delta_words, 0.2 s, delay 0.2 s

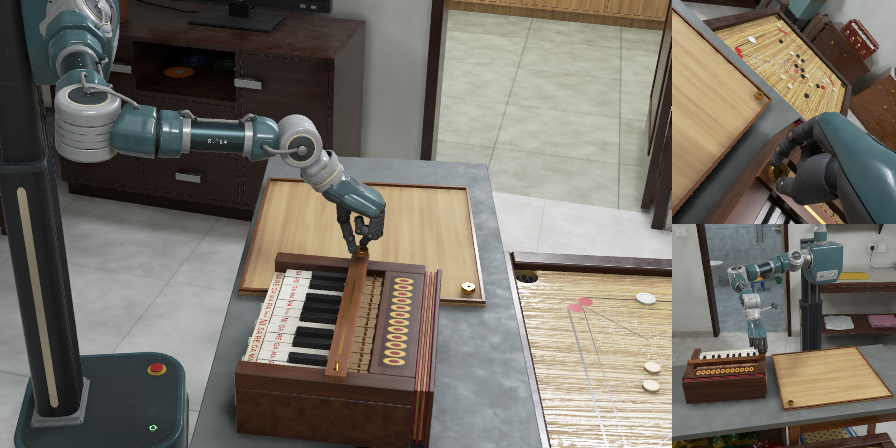R 59 803 1374, 0 100 -1, 100 0 8, 0, tips 6 36 125, 24 56 124, 6 45 70, -10 42 62, -21 41 56. Base. Camera 960, 1 49 87, 100 -2 0

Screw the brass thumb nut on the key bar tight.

R right 1 down 2 tipaway 0t512509496i494496497m500500499r500500500l499500500 B500500500
